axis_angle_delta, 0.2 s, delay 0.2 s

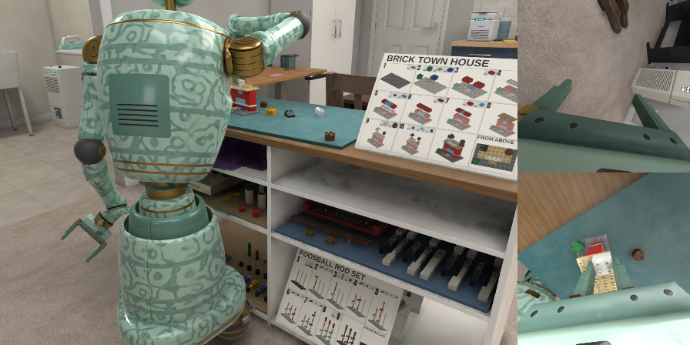R 541 -101 909, 1 -1 -100, 78 -62 2, 30. L 18 392 361, -43 63 -64, -4 70 72, 110. Base. Camera -1089 -561 1148, 91 21 -36, 22 -97 -1

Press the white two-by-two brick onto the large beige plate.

right position: 0.0 0.0 -0.1; gripper: 4.3
left position: 0.0 0.0 0.1
base: 0.0 0.0 0.0
